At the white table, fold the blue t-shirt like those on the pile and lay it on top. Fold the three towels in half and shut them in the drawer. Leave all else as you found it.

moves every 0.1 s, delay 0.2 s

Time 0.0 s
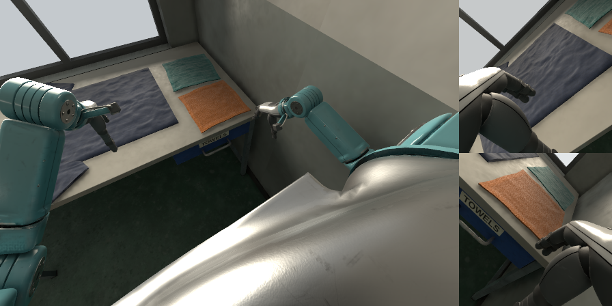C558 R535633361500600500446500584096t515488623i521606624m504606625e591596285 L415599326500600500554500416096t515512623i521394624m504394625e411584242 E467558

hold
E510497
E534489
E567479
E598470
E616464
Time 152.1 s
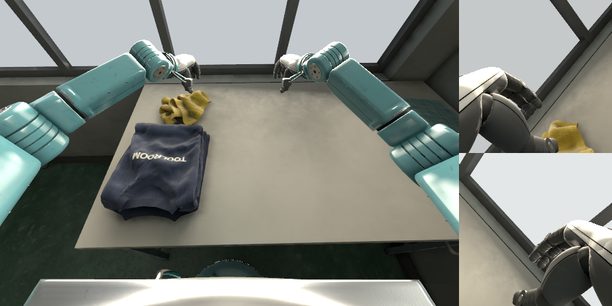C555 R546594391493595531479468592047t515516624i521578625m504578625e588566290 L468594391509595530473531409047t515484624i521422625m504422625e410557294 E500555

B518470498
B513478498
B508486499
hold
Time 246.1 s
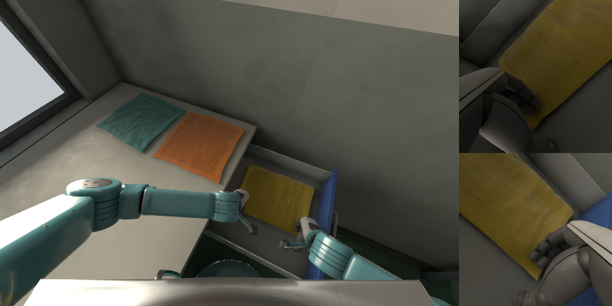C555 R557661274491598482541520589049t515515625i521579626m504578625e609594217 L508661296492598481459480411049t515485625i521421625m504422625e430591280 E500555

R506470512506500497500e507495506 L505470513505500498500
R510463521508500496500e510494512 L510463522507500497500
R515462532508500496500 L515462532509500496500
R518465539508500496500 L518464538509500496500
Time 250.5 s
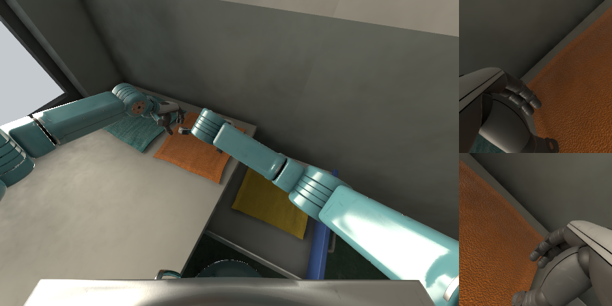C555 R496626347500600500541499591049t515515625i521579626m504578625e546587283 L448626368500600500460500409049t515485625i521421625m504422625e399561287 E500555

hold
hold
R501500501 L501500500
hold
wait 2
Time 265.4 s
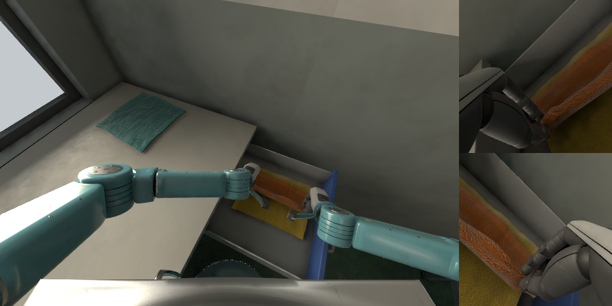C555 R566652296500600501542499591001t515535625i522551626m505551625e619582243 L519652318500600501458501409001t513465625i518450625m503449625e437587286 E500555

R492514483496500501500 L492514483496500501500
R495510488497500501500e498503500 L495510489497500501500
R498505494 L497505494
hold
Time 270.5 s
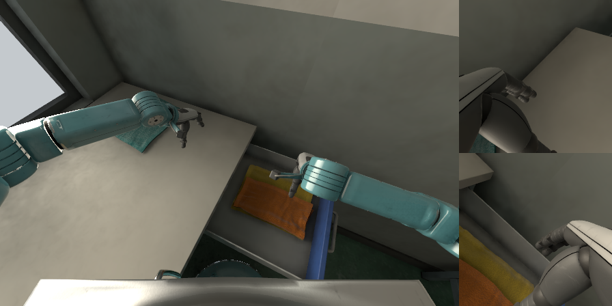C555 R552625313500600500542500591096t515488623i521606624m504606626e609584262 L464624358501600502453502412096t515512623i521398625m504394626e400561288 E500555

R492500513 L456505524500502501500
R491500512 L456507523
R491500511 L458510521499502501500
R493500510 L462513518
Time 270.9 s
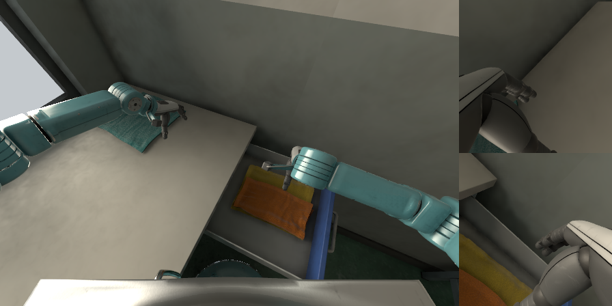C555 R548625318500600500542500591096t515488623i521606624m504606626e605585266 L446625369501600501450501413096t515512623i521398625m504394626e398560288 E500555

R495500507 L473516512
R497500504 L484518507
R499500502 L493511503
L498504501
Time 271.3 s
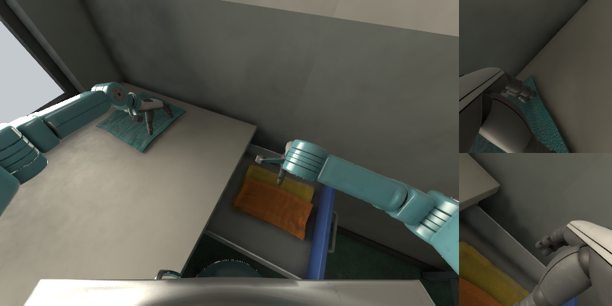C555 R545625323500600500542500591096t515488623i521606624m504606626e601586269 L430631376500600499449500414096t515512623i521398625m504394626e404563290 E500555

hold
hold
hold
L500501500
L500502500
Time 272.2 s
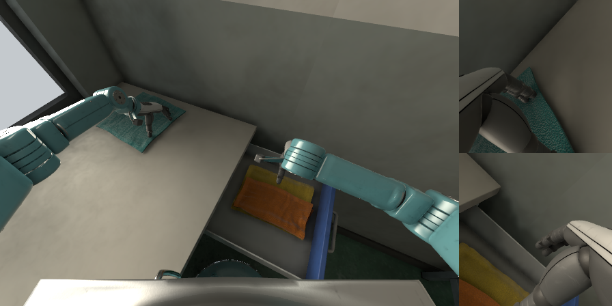C555 R545625323500600500542500591096t515488623i521606624m504606626e601586269 L428634377500600500449500414096t515512623i521398625m504394626e406565290 E500555

hold
L500502500i500495498
hold
Li500494498
Li501494498
Li501494498
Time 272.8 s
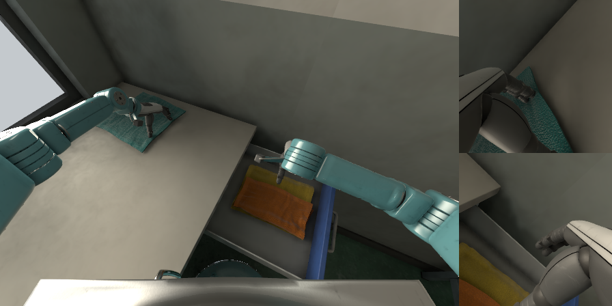C555 R545625323500600500542500591096t515488623i521606624m504606626e601586269 L428635378500600500449500414096t515512623i521397625m504394625e407565291 E500555

L500502499i501497499m500500499
L504502498i500501500
L509502496i500503501
L515502493
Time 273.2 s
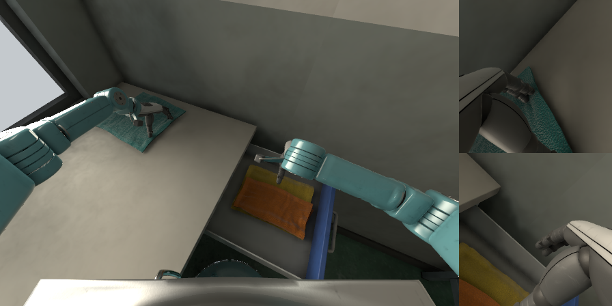C555 R545625323500600500542500591096t515488623i521606624m504606626e601586269 L428635378500600500449500414096t515512623i522391623m504394625e407565290 E500555

L519502491499499500500m500500501
L521503490
L521503490m500501501
L521503490499499500500t500499500i499501500
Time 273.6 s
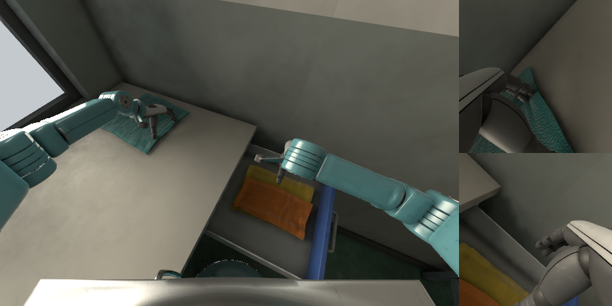C555 R545625323500600500542500591096t515488623i521606624m504606626e601586269 L434635375500600500450500414096t515513623i522394624m504393624e405565289 E500555

L521503490
L521503490
L521503489499500500500m501502501
L521503489499499500500t501499500
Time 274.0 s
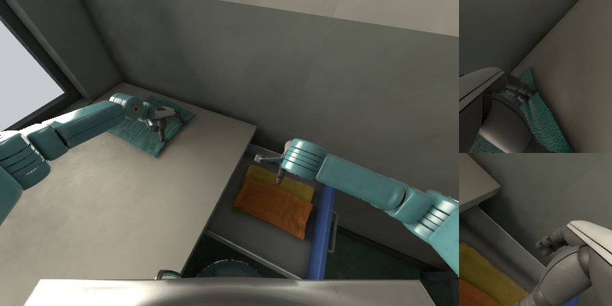C555 R545625323500600500542500591096t515488623i521606624m504606626e601586269 L442635372500600500451500413096t515512623i521394624m503393625e403565288 E500555

L520503490i501500500m502502501
L521503490
L521503489499499500500t501500500
L521503489
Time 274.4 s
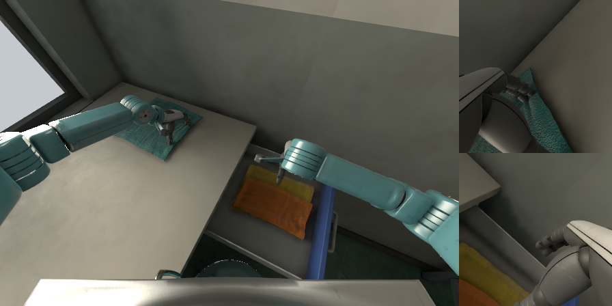C555 R545625323500600500542500591096t515488623i521606624m504606626e601586269 L451635368500600501452501412096t515512623i521395624m504393625e403565288 E500555

L521503490t501499500
L522503490t501498500
L522503490498499500500
L521503490t501498500
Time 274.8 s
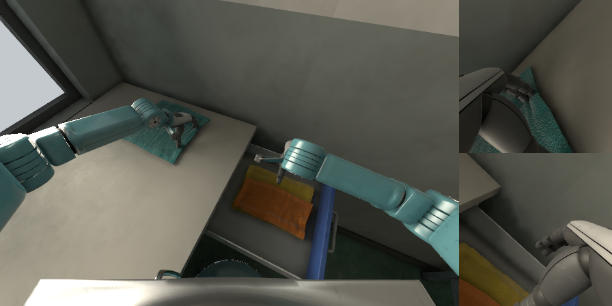C555 R545625323500600500542500591096t515488623i521606624m504606626e601586269 L459635364500600501453501412096t515512623i521394624m504394625e404567288 E500555

L521503489499499501500t501497501
L521504489
L521503490
L521503490m500502501
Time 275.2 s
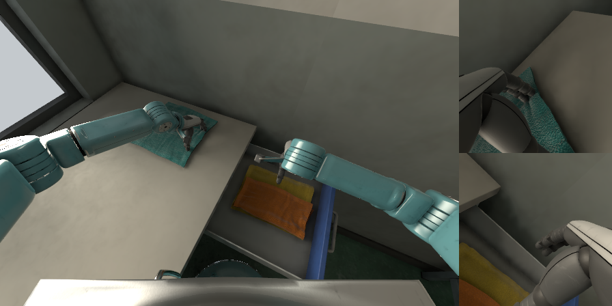C555 R545625323500600500542500591096t515488623i521606624m504606626e601586269 L468635360500600501454501411096t516509623i521394624m504394625e407569289 E500555

L521504490499499500500
L521504489
L521503489498499500500
L521503490
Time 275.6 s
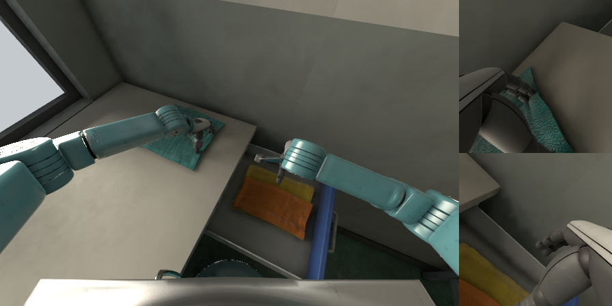C555 R545625323500600500542500591096t515488623i521606624m504606626e601586269 L477635357500600501455501411096t516508623i521394624m504394626e411571290 E500555

L521504489
L521504489499499500500m501501500
L521503489
L521503490
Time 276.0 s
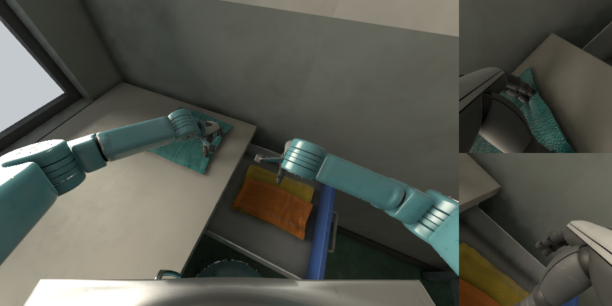C555 R545625323500600500542500591096t515488623i521606624m504606626e601586269 L485635353500600500456500410096t516507623i521394624m504394626e415573290 E500555

L520503490
L516503492499499500500
L512503494
L507503496
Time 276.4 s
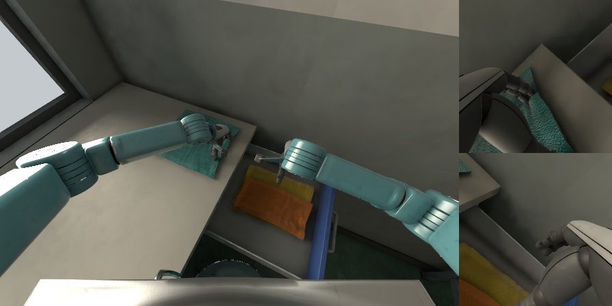C555 R545625323500600500542500591096t515488623i521606624m504606626e601586269 L494635349500600500457500410096t516507623i521394624m504394625e420575291 E500555

hold
hold
hold
R500500500
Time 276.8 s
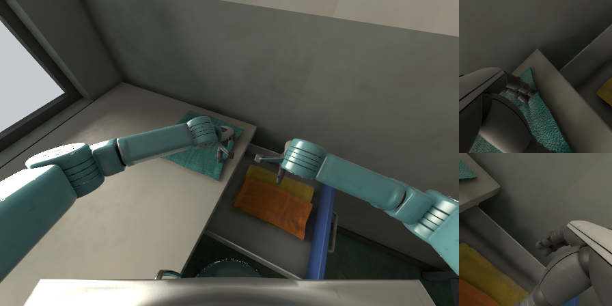C555 R545625323500600500542500591096t515488623i521606624m504606626e601586269 L497635348501600500458501409096t516507623i521394624m504394625e422576291 E500555

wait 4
Lt500500499
hold
Lt500499500
Lt500500501
hold
hold
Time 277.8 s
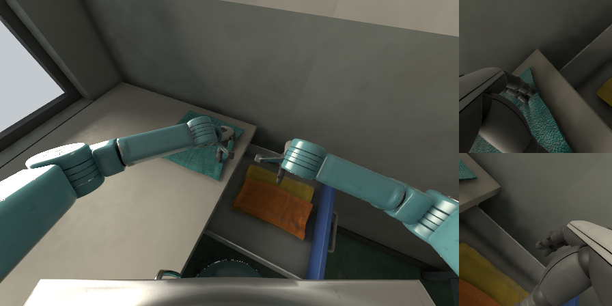C555 R545625323500600500542500591096t515488623i521606624m504606626e601586269 L497635348501600500458501409096t516508623i521394624m504394625e422576291 E500555

Lm501502501
Lt500500499
hold
hold
Lt501500500
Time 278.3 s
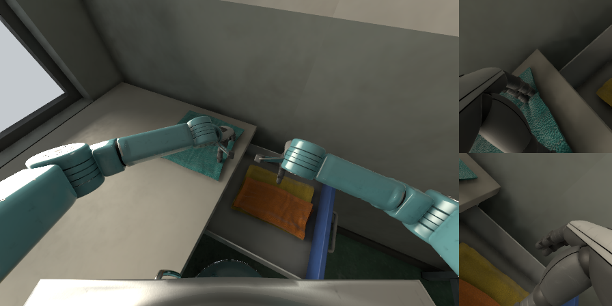C555 R545625323500600500542500591096t515488623i521606624m504606626e601586269 L497635348501600500458501409096t516508623i521394624m504394625e422576291 E500555

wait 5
R496501503 L499494500499501501500
R491501507500501500500 L497486501m501501500
R483501512 L491484505t500502500
R476502514 L483489508t499504500m500499499
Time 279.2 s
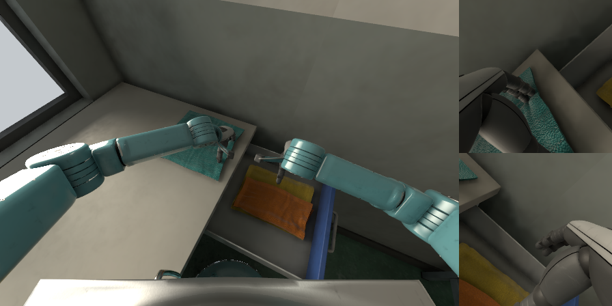C555 R544625323500600500542500591096t515488623i521606624m504606626e600586270 L497634347500600500458500409096t516508623i521394624m505394626e422576291 E500555

R471502516e472501518 L474492513t499504500
R469501518 L467494517499500500500m499499500
R468500519 L462496519
R467501518 L460498520
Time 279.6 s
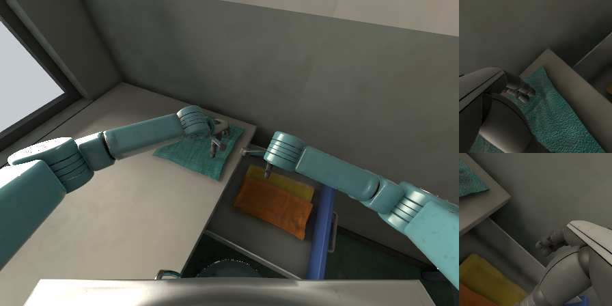C555 R535626329500600500542500591096t515488623i521606624m504606626e590588276 L490629351500600500457500409096t516511623i521394624m505394625e417572291 E500555

R466502517 L461499520500501500500e482489497
R466502517500501500500 L464500518e485490498
R465502518 L465501517e488493498
R464502517 L465502518e491494497
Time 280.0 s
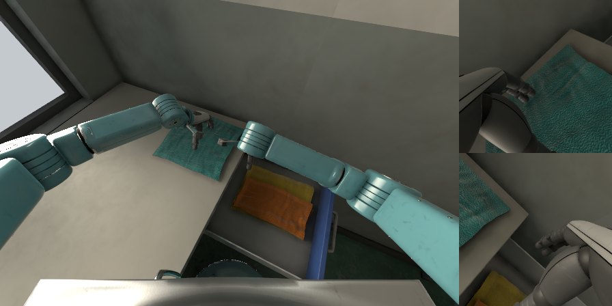C555 R521626337500600500542500591096t515488623i521606624m504606626e576587282 L474628359500600499457499410096t515512623i521394624m504394625e409568290 E500555

R464503516 L465502518
R466504516 L468503516
R470508514e469488508 L471506514
R475509512e475485509 L476508513
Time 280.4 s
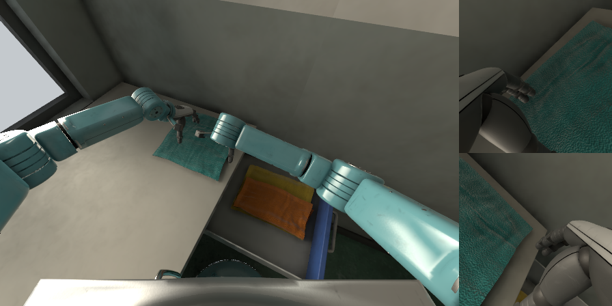C555 R506627345500600499543501590096t515488623i521606624m504606626e559585287 L459629367500600499457499410096t515512623i521394624m504394625e405566289 E500555

R483512509e483488506 L484511509
R491513505e489492503 L491513504
R497510502e496496501 L496510501
hold
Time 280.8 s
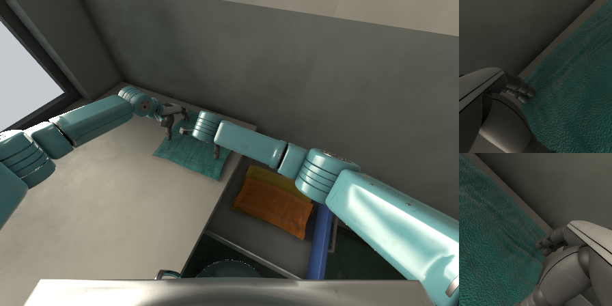C555 R495631350501600499543500590096t515488623i521606624m504606626e548579290 L448632372500600499457499410096t515512623i521394624m504394625e405566289 E500555

hold
hold
hold
hold
hold
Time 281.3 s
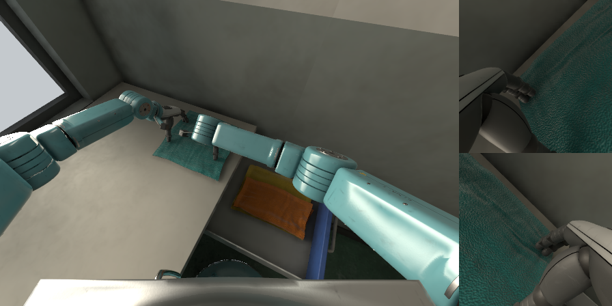C555 R494633350500600500543500590096t515488623i521606624m504606626e546578290 L447634372500600499457499410096t515512623i521394624m504394625e406567289 E500555

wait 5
R500501500
R500502500 L500502500
R499503500 L500503500
R499503500 L500503500
R500503500 L500504500
R501503500
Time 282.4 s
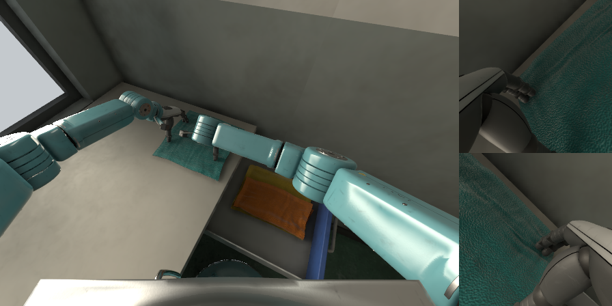C555 R494634350500600500543500590096t515488623i521606624m504606626e546578290 L447635372500600499457499410096t515512623i521394624m504394625e406567289 E500555

R500504500
hold
R500503500 L500504500m500499500
Rm501500500
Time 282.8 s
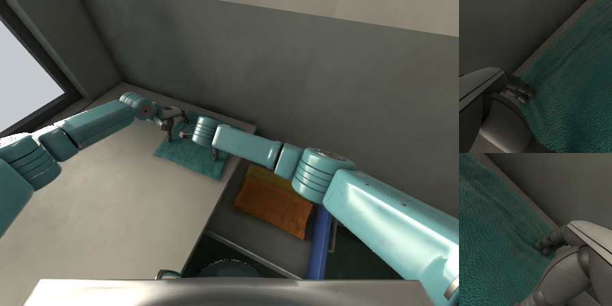C555 R494635350500600500543500590096t515488623i521606624m504606625e546579290 L447635373500600500457500410096t515512623i521394624m504394625e406567289 E500555

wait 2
Rt500503501i500493501m500497500 Lt500492501i500508501m500503500
Rt500505501i500490501m500494500 Lt500490501i500510501m500505500
R500503500i500491501 L499504499t500491501i500509501m500506500
Rt500504501i500493501m500493501 Lt500492501i500508501m500506501
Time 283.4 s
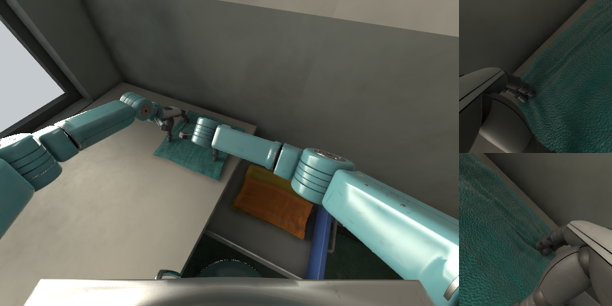C555 R494635350500600500543499590096t515488623i521604624m504606625e546579290 L447635373500600500457500410096t515511623i521396624m504394625e406568289 E500555

Rt500508501i500493501m500493501 Lt500492501i500508501m500507501
Lm500507501
R501504500i500495500m500494500 L499505499i500505500
R501504500t500505500i500496500m500494500 Lt500495500i500504500m500506500
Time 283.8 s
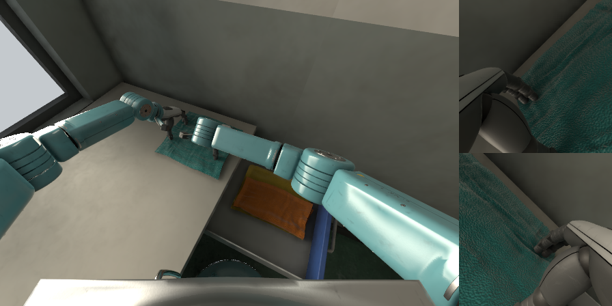C555 R494635351500600500543499590091t515492624i521595625m504601625e546579290 L447635373500600500457500410084t515501624i521407625m504399625e406568289 E500555

Rt500505500i500496500 Li500504500
Rt500505500i500495500m500494501 Li500505500m500506500
R501503500t500506500i500495500m500494501 L499504499t500496500i500505500m500506501
Rt500506500i500495500 Lt500496500i500505500m500506501
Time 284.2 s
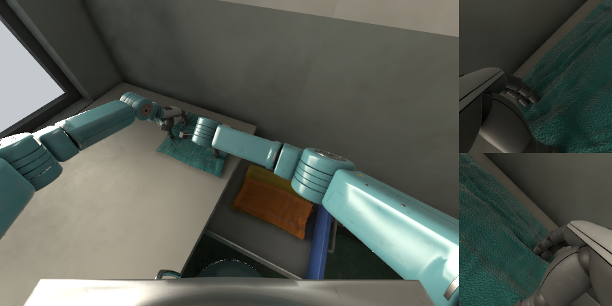C555 R494635351500600500543500590080t515498624i521591625m504595625e546579290 L447635373500600500457500410074t515497625i521411625m504404625e406568289 E500555

Rt500506500i500495500m500495500 Lt500496500i500505500m500506501
Rt500506500i500494500m500495500 Lt500495500i500505500m500505500
Rt500506500m500495500 Li500505500m500505500
Rt500506500i500495500m500495500 Lt500495500i500505500m500505500
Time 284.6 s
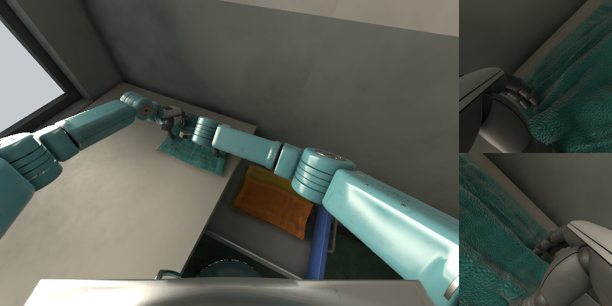C555 R494635351500600500543500590070t515503624i521587625m504591625e546579290 L448635373500600500457500410067t515494624i521416625m504409625e406567289 E500555

Rt500506500i500495500m500495500 Li500505500m500505500
Rt500505500i500495500m500495500 Lt500495500i500505500m500505500
Rt500506500i500495500m500495500 L498505499i500505500m500505500
Ri500495500m500495500 Lt500496500i500505500m500505500
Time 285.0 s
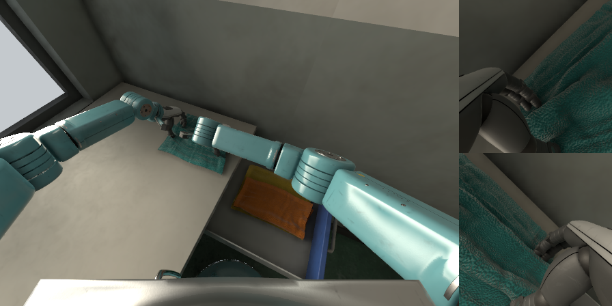C555 R494635351500600500543500590060t515509624i521582625m504586625e546579290 L448635373500600500457500410058t515490624i521421625m504414625e406568289 E500555

R500504499t500505500i500495500m500495500 Lt500496500i500505500m500505501
Rt500504500i500495500m500496500 Lt500496500i500505500m500505501
Rt500505500i500495500m500496500 Lt500495500i500505500m500504500
Ri500495500m500496500 Li500505500m500505500
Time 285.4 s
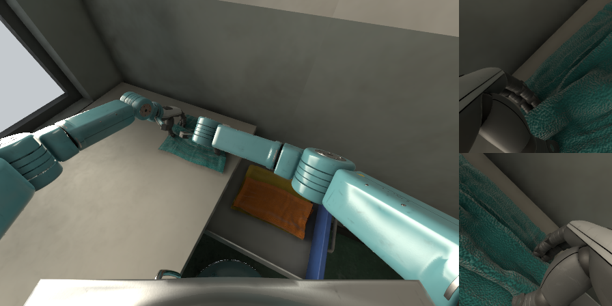C555 R494635351500600500543500590051t515513624i521577625m504581625e546579290 L447635373500600500457500410050t515487624i521426625m504419625e406567289 E500555

Rt500504500i500495500m500496500 Lt500495500i500505500m500505500
R501503500t500504500i500495500m500496501 L499504499t500495500i500506500
Rt500504500i500495500m500496501 Li500506500m500504500
Rt500504500i500495500m500496500 Lt500495500i500506500m500504500
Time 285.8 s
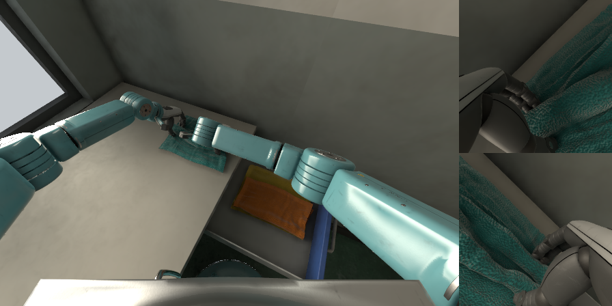C555 R494635351500600500543500590043t515516624i521572625m504576625e546579290 L447635373500600500457500410041t515483624i522431626m504424625e406567289 E500555

R500504500t500504500i500495500m500495500 Lt500495500i500506500m500504501
Rt500504500i500495500m500495500 Lt500495500i500506500m500504501
Rt501505500i500495500 L498505499t500495500i500506500m500504501
Rt501505500i500495500m500496500 Lt500495500i500507500m500505500
